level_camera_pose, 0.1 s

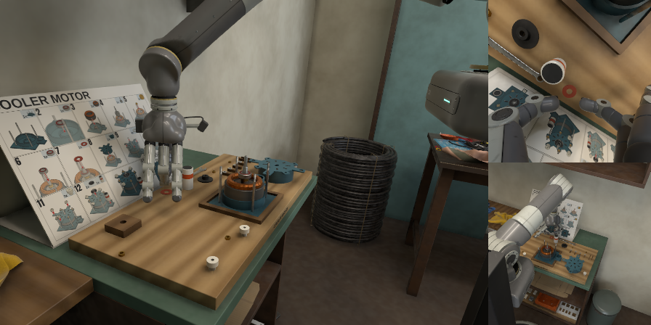R -176 317 733, 0 100 0, 16 0 -99, 31, tips 0 -29 158, 30 124 157, 0 26 160, -30 124 157. Camera 379, 2 34 94, 100 -6 0
R456579433500600500516500401031t500500500i500500500m500500500r500500500

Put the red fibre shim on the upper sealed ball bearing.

R456581433500600500516500401031r500501500
